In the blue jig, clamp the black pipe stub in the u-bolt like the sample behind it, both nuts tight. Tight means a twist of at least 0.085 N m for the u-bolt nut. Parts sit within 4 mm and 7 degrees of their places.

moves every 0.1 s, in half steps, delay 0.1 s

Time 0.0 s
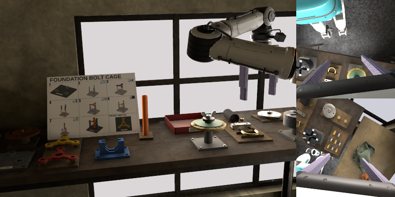C513 R731542578500600500588500547128e771488516 L594562503500600500412500453128e538513457

hold
B505500500
B518500500
B534500500
B546500500
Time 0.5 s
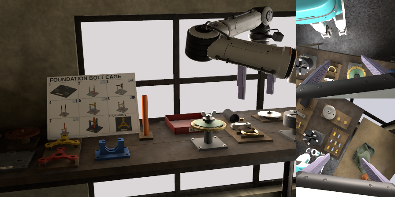C513 R730542582500600501588500547128e770488518 L592562507500600500412500453128e536513459

B551500501
B548500501
B538500500
B523500500
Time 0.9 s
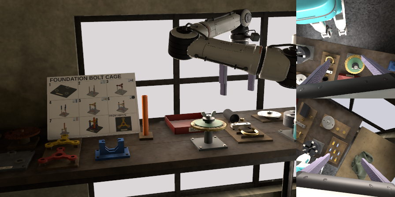C513 R719542601500600500588500547128e760488537 L581562526500600500412500453128e526513477

B507500497
B498500485
B497500468
R504500499 L502500502 B499500452
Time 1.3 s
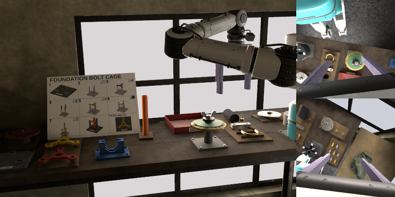C513 R719542603500600500589500546128e758488540 L581562530500600500411500454128e524513485

B501500442
B501500440
B500500446
B500500458
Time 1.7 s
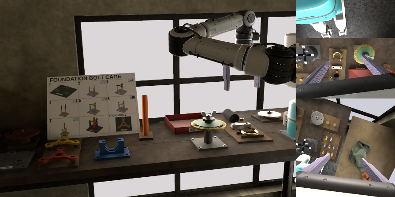C513 R741542590500600500595500531128e769488521 L592562541500600500405500469128e528513506

B500500476
hold
R496500503 L498500500
hold
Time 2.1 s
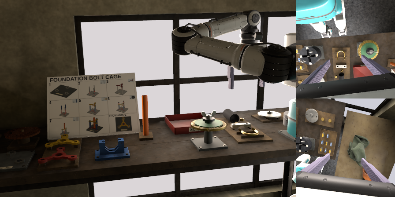C513 R750542582500600500597500522128e773488511 L598562546500600500403500478128e532513516

hold
hold
L503510506496502499464
L506524515488502500500
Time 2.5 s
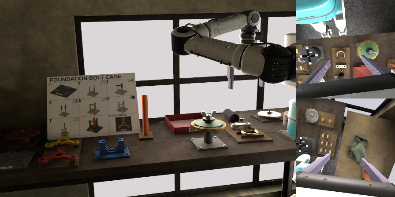C513 R750542583500600500597500523128e772488512 L598562546500600500403500478128e531513516

L514542528480506499500
L520558538471508498500
L520568542467508497500e546528552
L521572543465508495500e554520551
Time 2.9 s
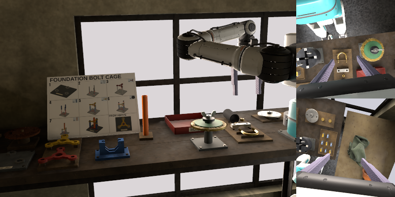C513 R750542583500600500597500523128e772488512 L601573553501598481402498482092e537518524

L520576542467510495500
L519578534467510495500
L514580524467508493500e560546540
L511576517471506494500e560534534
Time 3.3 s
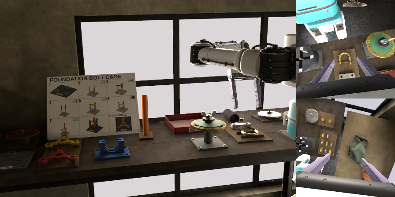C513 R750542583500600500597500523128e772488512 L605589561503589455401498490092e550526535

L506558511483504496500e541526520
L503536508
L501516506
hold
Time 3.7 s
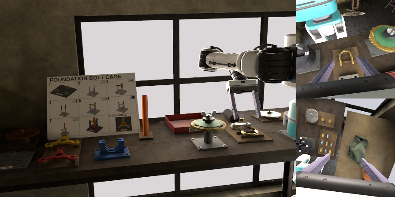C513 R750542583500600500597500523128e772488512 L606600563504583445400500492092e560532540

hold
hold
L500512498494500499500
L500528498488498498500
L500544498484498498500
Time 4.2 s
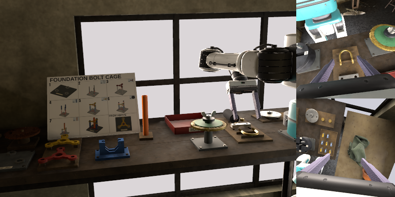C513 R750542582500600500597500523128e772488512 L606602563504583444400500492092e561533541

L500548498486498500500
L500540498492500499500
L500528498
L500514500
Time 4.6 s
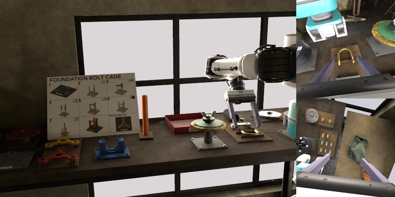C513 R750542583500600500597500523128e772488512 L606611563506576436400500491092e567541542

hold
L500500500
L500500500500500500460
L500500500500500500460
L500500500500500500460
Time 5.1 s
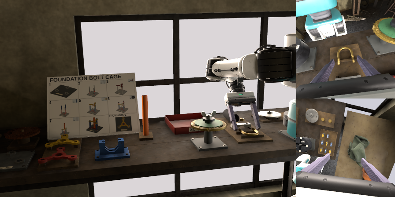C513 R750542583500600500597500523128e772488512 L606613563506577436400500491092e567542542

hold
L500500500500500500460
L500500500500500500490
L500500500500500500490
L500500500500500500490
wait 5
L500484500
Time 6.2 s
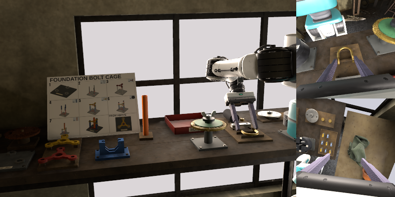C513 R750542583500600500597500523128e772488512 L606613563506577436400500491069e567542542

L500462500
L496430499e486452502
L492404497e482422499
Re500496500 L480390491500498502500e473410492
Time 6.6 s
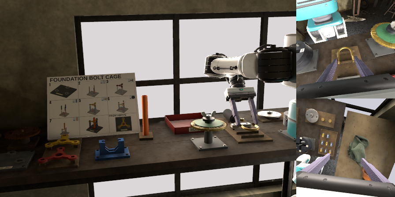C513 R750542583500600500597500523128e772488512 L606607563506577436400500491069e565537542

L469392484504498501500e459418482
L452402479514500502500
L437412473523500505500
L422428467529498506500
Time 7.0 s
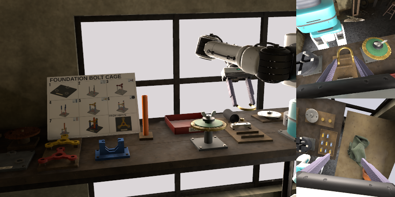C513 R750542583500600500597500523128e772488512 L599582560505581441400499491069e555518537

L412442462529498504500e412434408
L403458460529500504500e416446395
L399468460529500504500e419476389
L395480461529500506500e422504384
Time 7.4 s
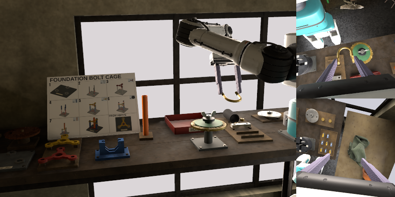C513 R750542583500600500597500523128e772488512 L581568551502592462401498490069e535505517

L393490461529500506500e432518381
L392498463529498506500
L390502464529498506500
L388506466531500506500
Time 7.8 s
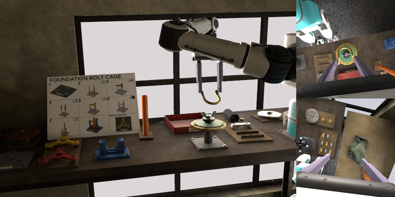C513 R750542583500600500597500523128e772488512 L557566543499599485401497488069e519509490

L388510468531500504500
L388514470529498504500
L389516472529498506500
L389520472531498506500
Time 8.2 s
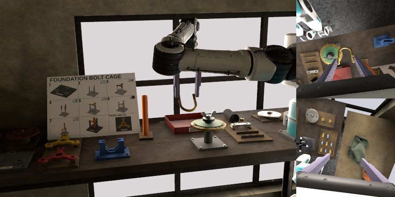C513 R750542583500600500597500523128e772488512 L533568535497600509401498487069e514524462

L387522474531498506500
L385522476531500506500e536568414
L388524478531500506500e538562430
L388526480531498504500e538554442
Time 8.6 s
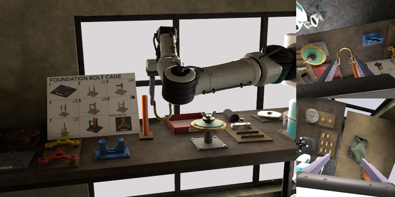C513 R750542583500600500597500523128e772488512 L509573530494594532401498486069e520540440

L386526478531498504500e534544457
L386526482531498506500e530538467
L389528484531498506500e522534483
L391528486529498504500e512528498
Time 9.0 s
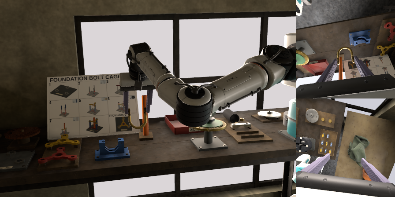C513 R750542583500600500597500523128e772488512 L485579525491584554401499485069e528550430

L399526487527498504500e501520510
L424520491517498504500e494508513
L450512493
L475504498
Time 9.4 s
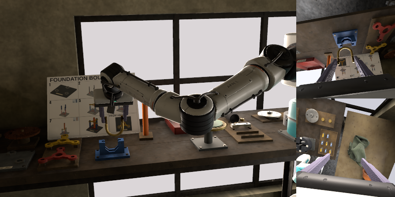C513 R750542583500600500597500523128e772488512 L464585522490572569401500485069e529555431

hold
hold
hold
L502506500510500501500
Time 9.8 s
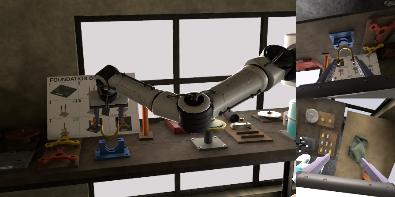C513 R750542583500600500597500523128e772488512 L461585522489572568401500484069e527554432

L504514497518500501500
L504518497516500502500
L502520500510500501500
L500522500
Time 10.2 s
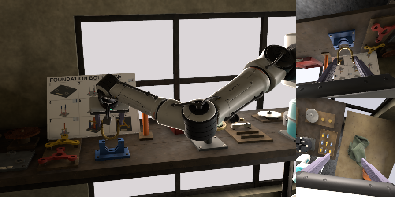C513 R750542583500600500597500523128e772488512 L462587521488566574401500484069e531559430

L500524498
L500522498
L500522500
hold
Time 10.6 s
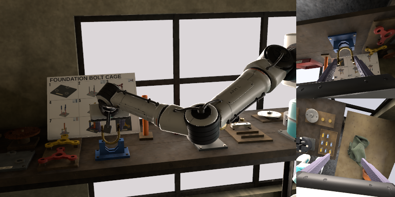C513 R750542583500600500597500523128e772488512 L462593521488564576401501484069e532561430

L500502500
hold
L502500500
L502502500
L500514500
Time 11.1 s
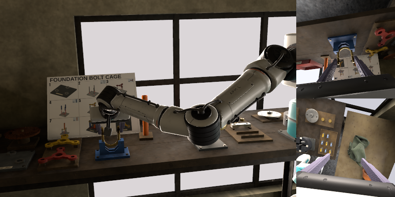C513 R750542583500600500597500523128e772488512 L462595521488564576401501484069e532561430

L500526500e507514505
L500526500
L500520498
L499510496504500501500
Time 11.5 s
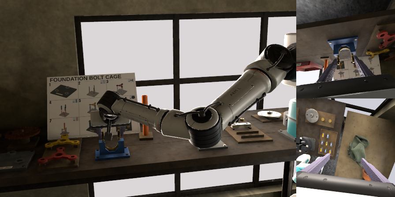C513 R750542583500600500597500523128e772487512 L462599521488564576401501484069e533563430

L501502496508500501519
L502500498506500501500
hold
L500500498500500500500
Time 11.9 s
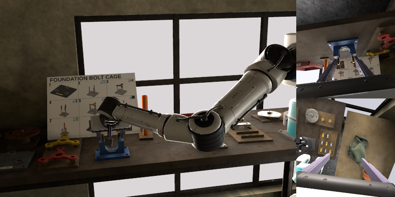C513 R750542583500600500597500523128e772487512 L462601521488561578401501484071e535566430

hold
L500500500
hold
hold
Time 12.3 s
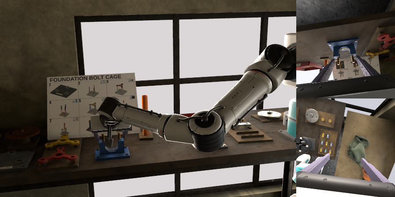C513 R750542583500600500597500523128e772487512 L462600521488561579401501484088e535566430

L502484498496500501500
L507464493494500499529
L518436487488504502500
L534418485481508507500e491462481
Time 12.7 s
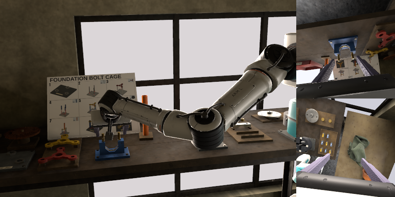C513 R750542583500600500597500523128e772487512 L463595519488563576401500484088e534563429

L570434494475516512500e503474477
L602462507476522516500
L616478521476524518500
L618484533474526516500e495476493
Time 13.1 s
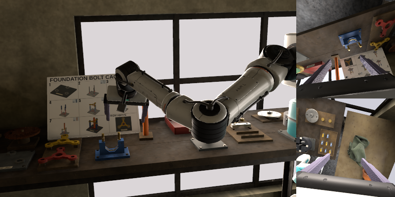C513 R750542583500600500597500523128e772488512 L480582519489575566401488497117e535557423

L616486544474526514500e476470514
L611484554476528514500e460462532
L608484561475530512500e447452552
L604484564475530512500e440442573
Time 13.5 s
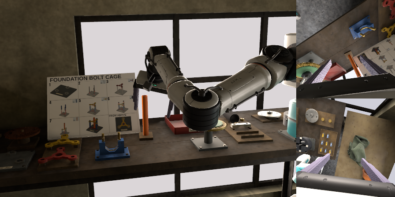C513 R750542583500600500597500523128e772488512 L505579530491585552405478520117e530550426

L603486566475528510500
L601488568477528507500
L597488571477530507500
L596488575477532507500
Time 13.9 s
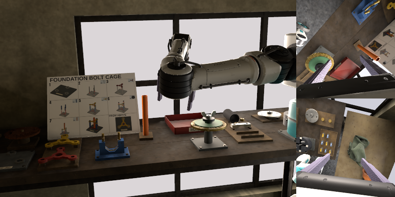C513 R750542583500600500597500523128e772488512 L527576544494593537413477544117e517535445

L594490577479532505500
L594494579478532503500e509422644
L592496579478532503500
L591496582478532503500
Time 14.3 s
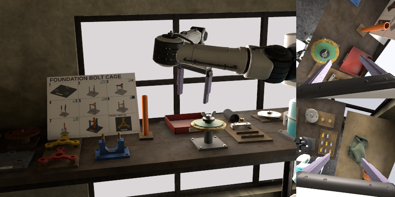C513 R750542583500600500597500523128e772487512 L548574561496598520428484567117e515518477

L591502584480532499500
L589506584482532499500e572476631
L587512584484534498500e580486618
L587518586488534498500e587500609
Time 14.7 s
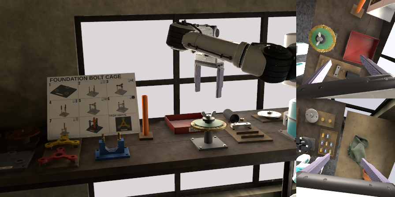C513 R750542583500600500597500523128e772487512 L567575579499600504446496584117e528509509

L585526587496532499500e589514598
L583536587500532500500e589522580
L579548583504532499500e589532572
L576560576504532499500e590542564
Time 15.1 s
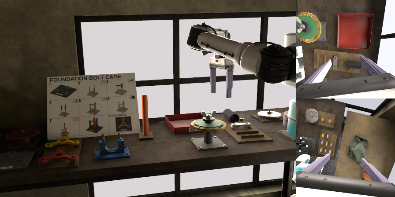C513 R750542583500600500597500523128e772488512 L586582598500600498469502595117e548511531

L568572563504532499500e582548551
L558576550504528499500
L537562531502518502500
L519542517
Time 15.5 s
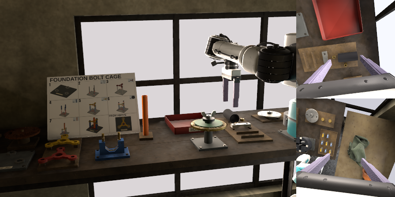C513 R750542583500600500597500523128e772488512 L601597610500600499490501599117e567521543

L505522509
hold
L498500500502500500500
hold
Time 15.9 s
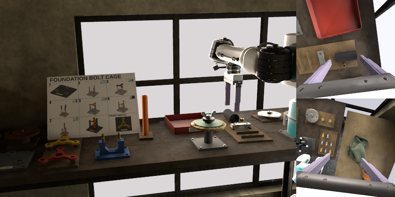C513 R750542583500600500597500523128e772488512 L602601612500600499491501600117e572525544

hold
L498512502
L498528502
L498544500
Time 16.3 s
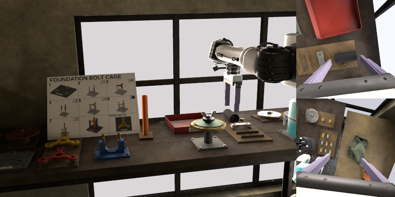C513 R750542583500600500597500523128e772488512 L602603612500600500491500600117e571525544

L496548501
L498540500
L500526500
L500514500
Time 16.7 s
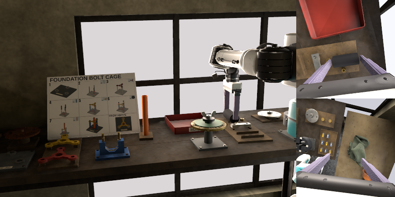C513 R750542583500600500597500523128e772488512 L602612612500600500491500600117e572531544

hold
hold
L500498500500500500460
L500498502500500500460
L500500502500500500460
